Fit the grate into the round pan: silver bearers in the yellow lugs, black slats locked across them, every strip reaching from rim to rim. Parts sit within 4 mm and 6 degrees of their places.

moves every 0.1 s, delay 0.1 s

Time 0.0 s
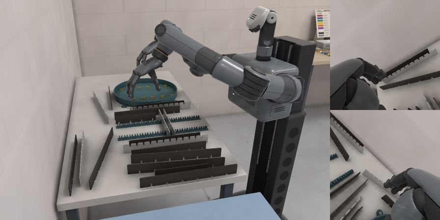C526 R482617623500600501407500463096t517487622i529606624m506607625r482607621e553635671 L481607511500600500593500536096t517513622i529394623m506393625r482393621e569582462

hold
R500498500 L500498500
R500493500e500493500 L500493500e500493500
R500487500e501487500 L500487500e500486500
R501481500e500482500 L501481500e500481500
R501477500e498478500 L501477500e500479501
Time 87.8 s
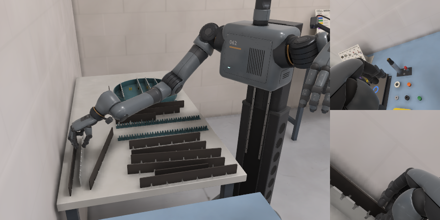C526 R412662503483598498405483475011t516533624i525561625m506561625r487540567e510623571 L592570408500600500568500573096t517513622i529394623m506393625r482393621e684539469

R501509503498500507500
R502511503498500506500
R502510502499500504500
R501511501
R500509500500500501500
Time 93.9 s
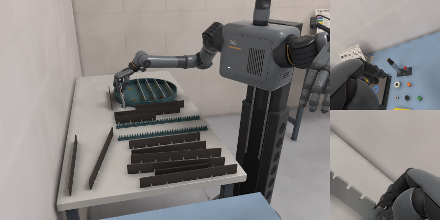C526 R438654628484599496405483473000t516539623i524554625m506554624r487542557e559616651 L592570408500600500568500573096t517513622i529394623m506393625r482393621e684539469

R511498554500500499500t506528487m500488494r500501499
R511498553
R512498553
R512500551
R511502547
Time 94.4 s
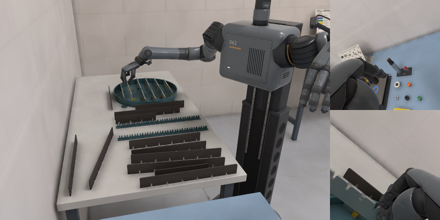C526 R444654657485599495405484473000t516539623i524554625m506554625r486543556e563608657 L592570408500600500568500573096t517513622i529394623m506393625r482393621e684539469

R507507532
R503511515
R501508504
hold
R501498499500499500500
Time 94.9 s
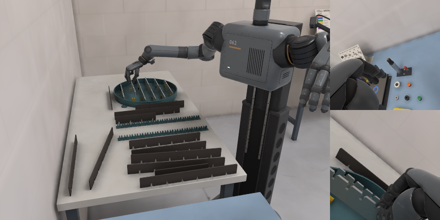C526 R447658675485599495405484473000t516539623i524554625m506553625r486543556e562607657 L592570408500600500568500573096t517513622i529394623m506393625r482393621e684539469

hold
hold
hold
R501499500500501501500
R502501500499502502500
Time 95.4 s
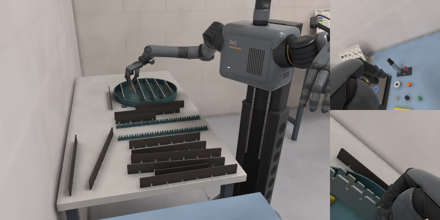C526 R447658675485599495405484472000t516539623i524554625m506553625r486543556e562607657 L592570408500600500568500573096t517513622i529394623m506393625r482393621e684539470

R502502500499502502500
R501502499
R500503499
R500504500
R500503500
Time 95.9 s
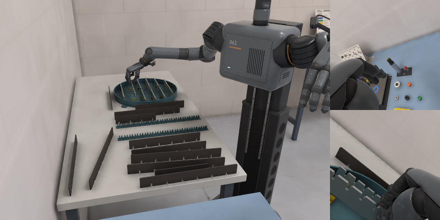C526 R448660675482598494405481475000t516539623i524554625m506553625r486543556e563609656 L592570408500600500568500573096t517513622i529394623m506393625r482393621e684539469

R500503499
R500502499
R500502499
R500502499
R500503500
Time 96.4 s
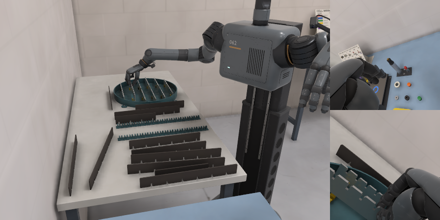C526 R447663675482598494405481475000t516539623i524554625m506553625r486543556e562610656 L592570408500600500568500573096t517513622i529394623m506393625r482393621e684539469

R500503500
R500503500
R501504500
R501504499
R500503499
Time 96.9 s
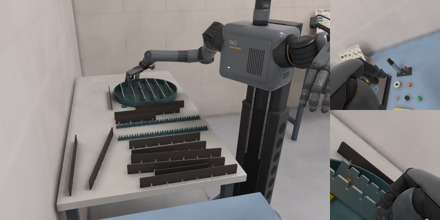C526 R447666675482598494405481475000t516539623i524554625m506553625r486543556e561611655 L592570408500600500568500573096t517513622i529394623m506393625r482393621e684539469

R500503500
R501503500
R501503500
R501503499
R501502499
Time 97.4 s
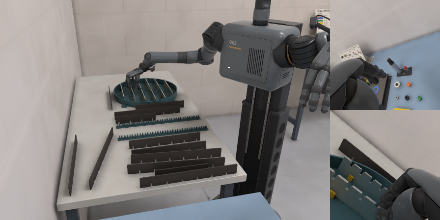C526 R447669675482598494405481475000t516539623i524554625m506553625r486543556e561612654 L592570408500600500568500573096t517513622i529394623m506393625r482393621e684539469

hold
hold
R500500500t503522491i499488495m500491495
R499500500t501507498i500496499m500497499
Rt500499500i500501500m500501500
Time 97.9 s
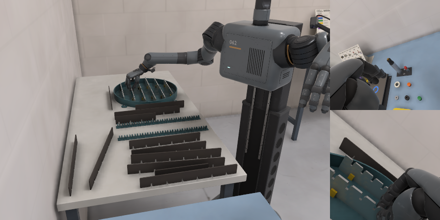C526 R447670675482598494405481475000t516539623i524554625m506553625r486543556e560613654 L592570408500600500568500573096t517513622i529394623m506393625r482393621e684539469

R500500500t500499500i500501500m500501500
Rt500499500i500502500m500502500
Rt500499500i500502500m500502500
Rt500495500i501507500m500505500r500499502
Ri501505499r500499505
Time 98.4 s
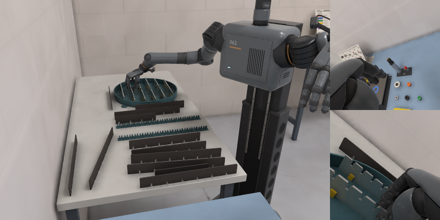C526 R447670675482598494405481475003t516536624i524556625m506556625r486543556e560613654 L592570408500600500568500573096t517513622i529394623m506393625r482393621e684539469

Rt501497500r500499505
Rt501500500r500499505
R500499500r500499505
R500491500i500499500r500499505
R500482500
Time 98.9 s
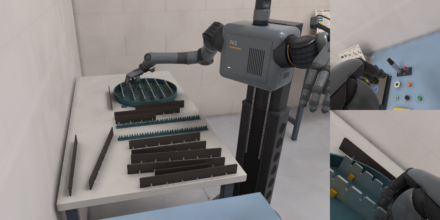C526 R447669675482598494405481475012t517532624i525561624m506560625r487541564e560613654 L592570408500600500568500573096t517513622i529394623m506393625r482393621e684539469

R500477500
R500475498
R497475489
R493479479500500499500
R489488464500500498500
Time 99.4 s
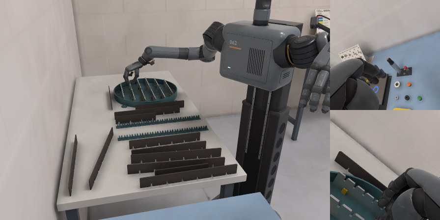C526 R446657672482598495405482475011t517532624i525560624m506560625r487540567e563609656 L592570408500600500568500573096t517513622i529394623m506393625r482393621e684539469

R486496452
R486500446501500498500
R487500445
R489500446500500498500
R490500446500500498500
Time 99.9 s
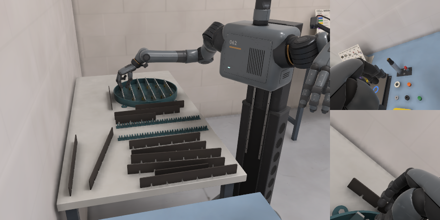C526 R439655645486599496404485475011t517532624i525560624m506560625r487540567e560611655 L592570408500600500568500573096t517513622i529394623m506393625r482393621e684539469

R491500446
R492500446500500499500
R493500445500500498500
R494500445501500498500
R495500445501501498500
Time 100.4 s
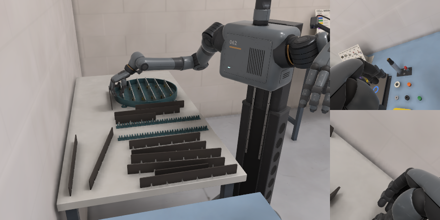C526 R435655618489599497404489475011t517532624i525560624m506560625r487540567e551618649 L592570408500600500568500573096t517513622i529394623m506393625r482393621e684539469

R496500445500502499500
R496500445500503499500
R497500445500504498500
R498500445500504498500
R498500445500504499500
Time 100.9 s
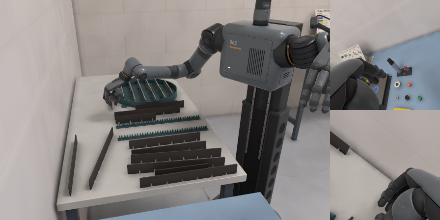C526 R433655588492600499402492480011t517532624i525560624m506560625r487540567e539626637 L592570408500600500568500573096t517513622i529394623m506393625r482393621e684539470

R499500445500504499500e476508470
R500500444500504498500e476507468
R500500445500504498500e477506464
R500500445500504499500
R501500445500504499500
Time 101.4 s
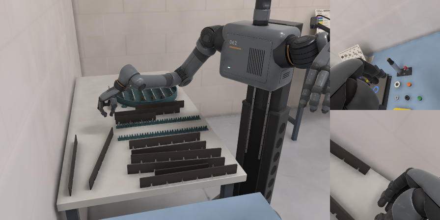C526 R432655554495600500401495489011t517532624i525560624m506560625r487540567e526631619 L592570408500600500568500573096t517513622i529394623m506393625r482393621e684539470

R502500445500504499500
R502500445500504499500
R502500445500503499500
R502500445500503499500
R503501446500503498500
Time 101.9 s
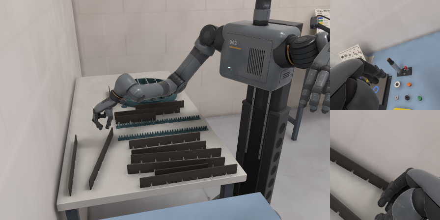C526 R433655524497600501400497497011t517533624i525560624m506560625r487540567e516631595 L592570408500600500568500573096t517513622i529394623m506393625r482393621e684539470

R503504453500503499500
R502509463500503500500
R501514479
R501516494
R501510501
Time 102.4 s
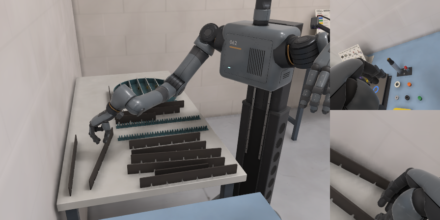C526 R433659505498600501400498502011t517533624i525560624m506560625r487540567e513627576 L592570407500600500568500573096t517513622i529394623m506393625r482393621e684538470

hold
R500500500
hold
R500501500
R500505500
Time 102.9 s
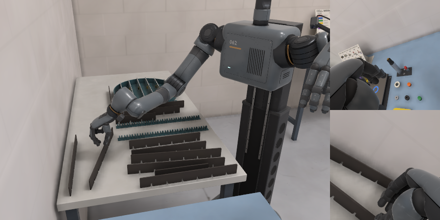C526 R433661505498600501400498502011t517533624i525560624m506560625r487540567e514628576 L592570407500600500568500573096t517513622i529394623m506393625r482393621e684539470

R500510500500500499500
R500512500
R500512500e499500503
R500511500
R500510501
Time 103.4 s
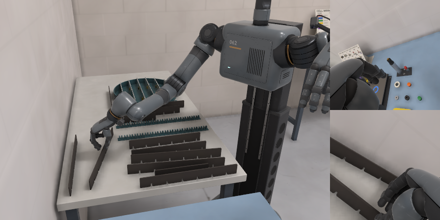C526 R433667505499600501400499502011t517533624i525560624m506560625r487540567e514628576 L592570408500600500568500573096t517513622i529394623m506393625r482393621e684539469

R500509501
R500508500
hold
R500501500
hold
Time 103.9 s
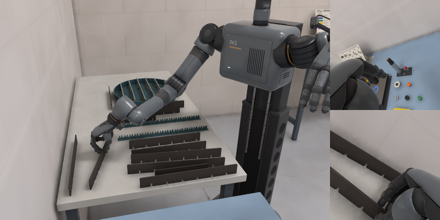C526 R433671505499600501400499502011t517533624i525560624m506560625r487540567e515628576 L592570408500600500568500573096t517513622i529394623m506393625r482393621e684539469

hold
Rt500506499i500496500m500494499
hold
Rt500505500i500495500m500494500
Rt500503500i500495500m500500501
Rt500498500i500495500m500501500
Rt501509497i500496498m500495497r500500499
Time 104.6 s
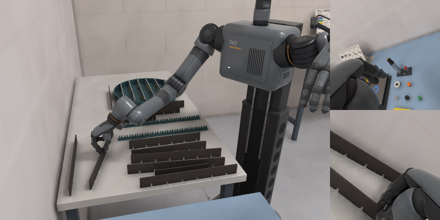C526 R433671505499600501400499502001t517537624i524556625m506555625r487540567e515628577 L592570408500600500568500573096t517513622i529394623m506393625r482393621e684539469

Rt502520492i499491496m500489495r500500497
Rt503529487i499488494m500487493
Rt503527488r500500497
Rt504526488i499487494m500487493r500500497
Rr500500497
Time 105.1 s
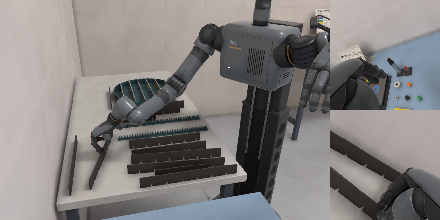C526 R433671505499600501400499502000t517539623i524554624m506554624r487541563e515628577 L592570408500600500568500573096t517513622i529394623m506393625r482393621e684539469

Rr500500497
hold
Rr500501497
R500498500
R500495500500499501500
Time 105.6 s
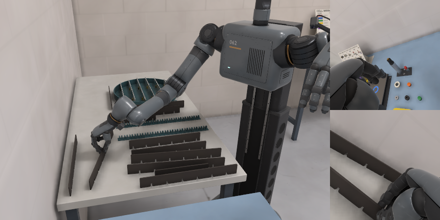C526 R433671505499600501400499502000t517540623i524554624m506554624r487541558e515628577 L592570408500600500568500573096t517513622i529394623m506393625r482393621e684539469

R501489500500499502500r500501499
R501481501500499503500
R501474501499498503500
R500470501
R500471500500499502500
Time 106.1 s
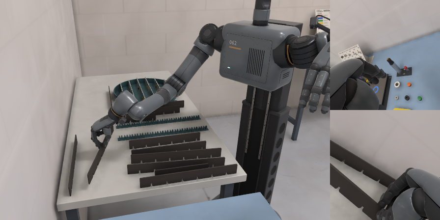C526 R433663505495600500400495499000t517540623i524555624m506554624r486542557e515629578 L592570407500600500568500573096t517513622i529394623m506393625r482393621e684539469

R500475499
R500483500
R500491500
hold
R501497500
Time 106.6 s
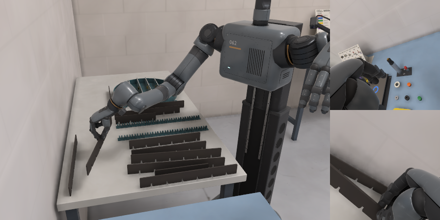C526 R433654505494600501400494498000t517540623i524555624m506553624r486542557e513627578 L592570407500600500568500573096t517513622i529394623m506393625r482393621e684539469

hold
R502497506500501500500
R504498517500503500500
R506498531500506501500
R508497544500509500500
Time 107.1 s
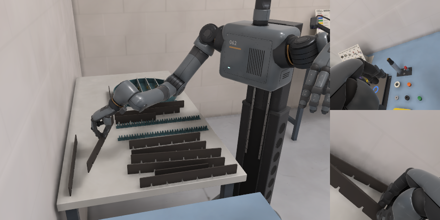C526 R434654510494600501400494502000t517540623i524555624m506554624r486542557e514628580 L592570407500600500568500573096t517513622i529394623m506393625r482393621e684539470

R509497552500511500500e512511533
R510497555500512500500e514509535
R510497556501512500500
R510498555501512500500
R510498555501512499500
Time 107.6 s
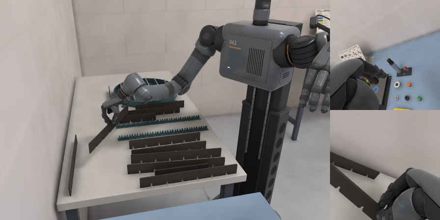C526 R440654539493600502403493522000t517540623i524555624m506553624r486542557e522634598 L592570408500600500568500573096t517513622i529394623m506393625r482393621e684538469

R510498556500511499500
R511498556500511500500e521502531
R511498556501512500500e520501529
R511498555501512500500e521500526
R511498555501512500500
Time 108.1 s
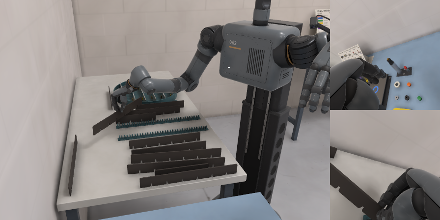C526 R446654569494600503410494542000t517540623i524555624m506553624r486542557e534637614 L592570408500600500568500573096t517513622i529394623m506393625r482393621e684539469

R510498554501512500500
R510498554501511499500
R511498554501511499500
R511498555501512500500e523495519
R511498555501512500500e523494518
